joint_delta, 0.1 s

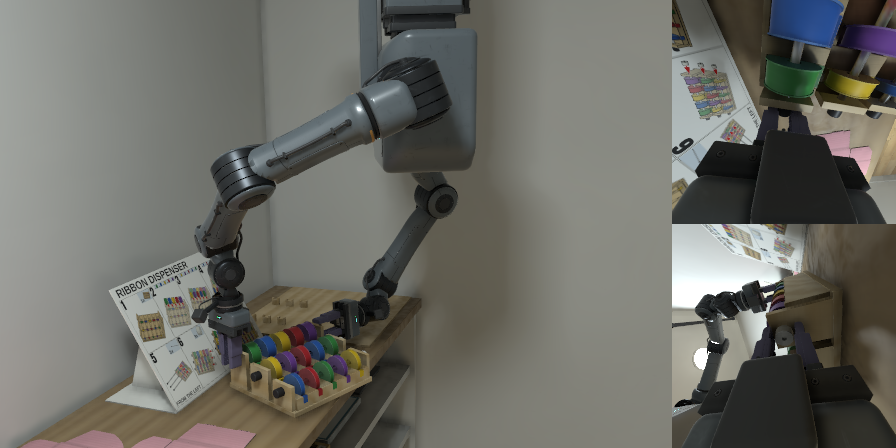R joints -31 22 -9 73 -40 52 75, 228 -178 82, 72 70 0, -5 6 -100, 31. L joints 68 4 -115 70 -58 -12 21, 426 14 85, 0 0 -100, -69 72 0, 19. Torso joints 762. Base. Camera 205 1434 677, -2 -98 -20, -100 2 -3

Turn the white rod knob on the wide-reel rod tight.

R497528449517592516298469 L500500500500500501499481 B500500500
